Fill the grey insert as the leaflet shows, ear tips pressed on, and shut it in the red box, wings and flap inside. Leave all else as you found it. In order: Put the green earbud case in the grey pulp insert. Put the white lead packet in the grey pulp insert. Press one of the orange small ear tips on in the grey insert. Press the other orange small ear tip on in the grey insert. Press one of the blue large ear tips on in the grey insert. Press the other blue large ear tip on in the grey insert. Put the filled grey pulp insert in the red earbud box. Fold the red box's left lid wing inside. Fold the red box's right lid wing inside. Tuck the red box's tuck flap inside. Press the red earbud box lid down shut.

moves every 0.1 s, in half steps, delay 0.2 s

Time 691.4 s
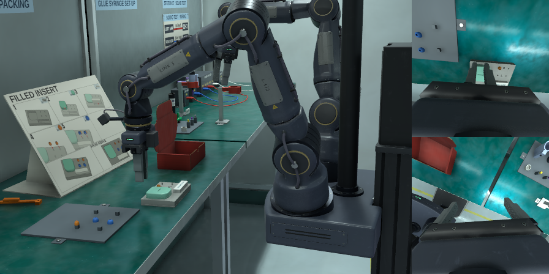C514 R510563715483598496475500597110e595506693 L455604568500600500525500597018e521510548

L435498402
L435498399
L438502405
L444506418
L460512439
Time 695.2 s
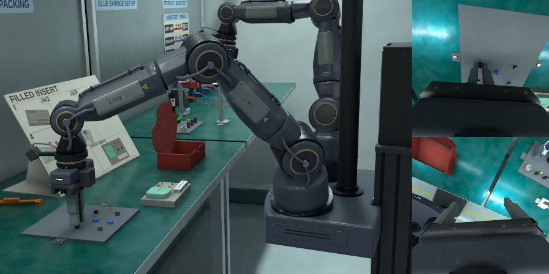C514 R510563714483599496475500597110e595506693 L428610529500600501525500597010e502524542

L553486579
L565494598
L569498605
L572498608
L570498607
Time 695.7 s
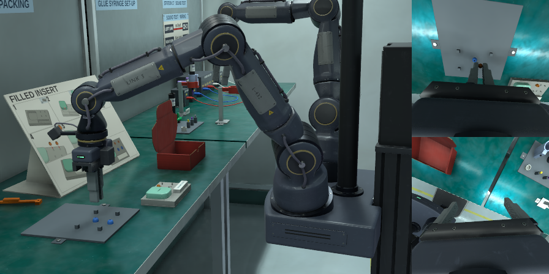C514 R510563715483599496475500597110e595506693 L440605548499600500525500597010e514514547

L572498608
L572498608
L569498605
L564504594
L553510579
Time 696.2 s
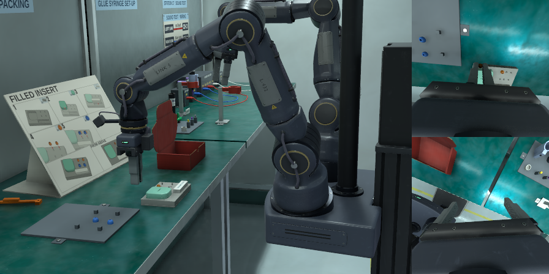C514 R510563715483599496475500597110e595506693 L459605578499600500525500597010e523508550

L534518553
L523526531
L509518513
hold
hold
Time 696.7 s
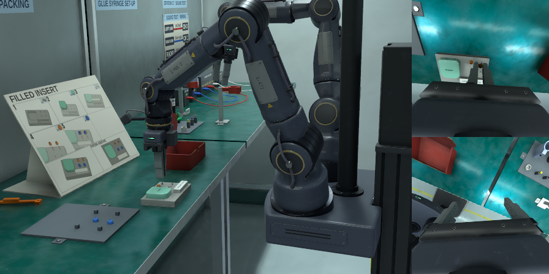C514 R510564715483598496475500597110e595506693 L470610594500600500525500597010e522508554

L501498499
hold
hold
L500500497
hold
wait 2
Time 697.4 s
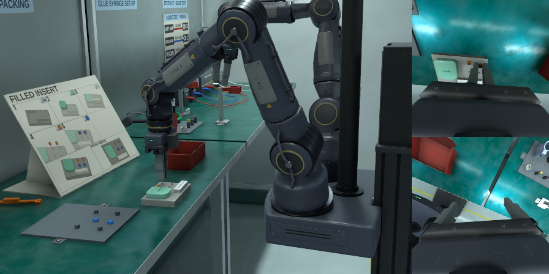C514 R510563715483598496475500597110e595506693 L469610594500600500525500597010e522508554

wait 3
L503504500
L503508500499502499500
L501510499
L501508499
L503508497
L503510497
